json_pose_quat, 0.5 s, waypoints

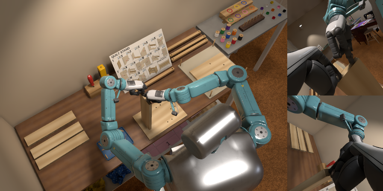R 433 114 1188, 33 21 -92, 49 80 36, 0, tips 21 44 80, 17 47 124, 6 44 74. L 483 130 1188, -10 -34 -93, 5 94 -35, 0, tips 21 -44 80, 17 -47 124, 6 -44 74. Base. Camera -207 349 2397, 48 -16 -86, -34 -94 -2
{"right": {"position": [0.433, 0.114, 1.188], "rotation": [0.131, 0.282, 0.938, 0.152], "gripper": 0.000, "thumb": [0.021, 0.044, 0.080], "index": [0.017, 0.047, 0.124], "middle": [0.006, 0.044, 0.074]}, "left": {"position": [0.483, 0.130, 1.188], "rotation": [0.043, -0.036, -0.983, 0.176], "gripper": 0.000, "thumb": [0.021, -0.044, 0.080], "index": [0.017, -0.047, 0.124], "middle": [0.006, -0.044, 0.074]}, "base": [0.000, 0.000, 0.000]}

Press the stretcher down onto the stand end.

{"right": {"position": [0.438, 0.115, 1.160], "rotation": [0.122, 0.283, 0.942, 0.136], "thumb": [0.021, 0.045, 0.081], "index": [0.017, 0.049, 0.125], "middle": [0.006, 0.043, 0.075]}, "left": {"position": [0.488, 0.129, 1.161], "rotation": [0.051, -0.034, -0.985, 0.163], "thumb": [0.022, -0.045, 0.081], "index": [0.016, -0.051, 0.126]}}
